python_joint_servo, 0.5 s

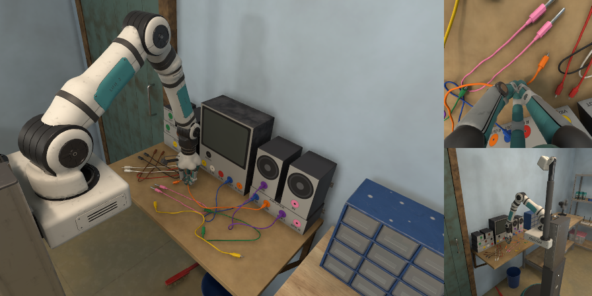R joints -11 50 109 0 20 0, 526 89 59, 0 0 -100, 98 18 0, 1, tips 0 -9 149, 8 -3 151, 6 8 148, -4 5 150, -11 -3 148. Torso joints 894. Base. Camera -96 -623 853, 63 55 -55, 69 -72 7
arm.servo_j([-0.186, 0.876, 1.911, 0.007, 0.356, -0.005])
arm.gripper.move(0.001)
arm.move_thumb(0.000, -0.009, 0.149)
arm.move_index(0.008, -0.003, 0.151)
arm.move_middle(0.006, 0.008, 0.148)
arm.move_ring(-0.004, 0.005, 0.150)
arm.move_little(-0.011, -0.003, 0.148)
torso.move(0.894)
base.move(0.000, 0.000, 0.000)

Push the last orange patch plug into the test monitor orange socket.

arm.servo_j([-0.153, 0.850, 1.969, -0.010, 0.326, 0.620])
arm.gripper.move(0.010)
arm.move_thumb(0.000, 0.009, 0.138)
arm.move_index(-0.018, 0.006, 0.136)
arm.move_middle(-0.007, -0.010, 0.134)
arm.move_ring(0.011, -0.015, 0.136)
arm.move_little(0.010, 0.003, 0.134)
